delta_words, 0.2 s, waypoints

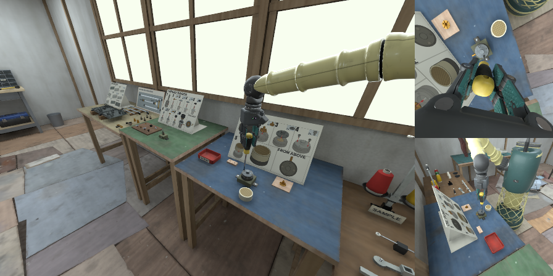R 183 330 613, 0 100 0, -99 0 -12, 31. Base. Camera 552, 0 46 89, 100 0 0

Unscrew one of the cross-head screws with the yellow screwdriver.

R down 3 away 1 ccw 29 tipleft 1 close 9 B500500500
